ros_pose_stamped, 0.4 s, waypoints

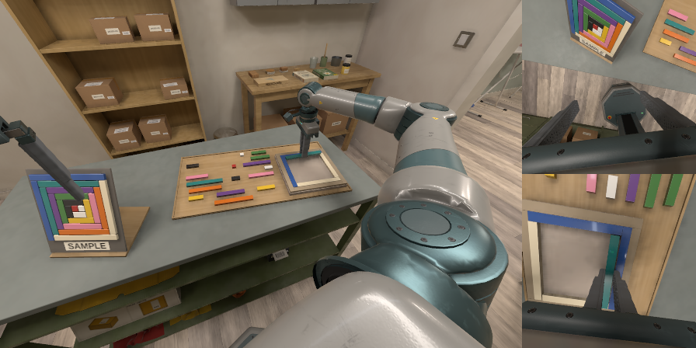R 521 -634 914, -3 -6 -100, 88 -47 0, 17. L 494 123 1183, 0 0 -100, 0 -100 0, 128. Base. Head -40 44. Camera 118 -55 1440, 55 -46 -70, -64 -77 0
right_pose: {position: {x: 0.5208, y: -0.6342, z: 0.9141}, orientation: {x: 0.857, y: 0.514, z: -0.028, w: 0.017}}
right_gripper: {position: 0.0166}
left_pose: {position: {x: 0.4940, y: 0.1232, z: 1.1834}, orientation: {x: -1.000, y: -0.001, z: 0.001, w: 0.001}}
left_gripper: {position: 0.1280}
base: {forward: 0.0000, left: 0.0000, turn_left: 0.000}
head: {pan: -0.692, tilt: 0.765}

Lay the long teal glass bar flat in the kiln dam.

right_pose: {position: {x: 0.5231, y: -0.6324, z: 0.9062}, orientation: {x: 0.858, y: 0.514, z: -0.011, w: 0.010}}
right_gripper: {position: 0.0000}
left_pose: {position: {x: 0.4939, y: 0.1232, z: 1.1835}, orientation: {x: -1.000, y: -0.001, z: 0.001, w: 0.000}}
